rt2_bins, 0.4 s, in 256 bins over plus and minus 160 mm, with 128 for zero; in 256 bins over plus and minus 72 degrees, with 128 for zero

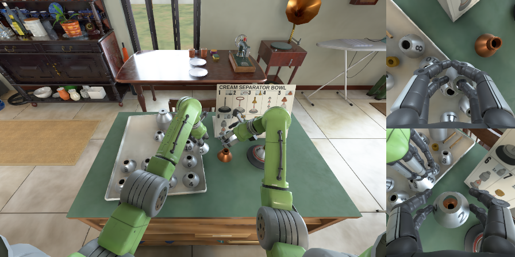R 597 -162 164, 44 42 -79, 73 -68 4, 70, tips 18 -43 147, 18 43 147, -18 45 146, -18 -45 146. L 620 -33 104, 21 -18 -96, -65 -76 0, 0, tips 18 8 146, 18 -5 146, -18 -10 146, -18 6 146. Base. Camera 115 -1 706, 70 0 -72, 0 -100 0

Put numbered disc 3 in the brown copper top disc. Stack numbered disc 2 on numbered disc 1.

0 127 109 152 135 124 101 113 128 128 128 128 128 128 128 126 128 128 130 128 128 114 128 128 128 128 255 128 128 128 128 128 128 128 128 128 128 128 128 128 128 128
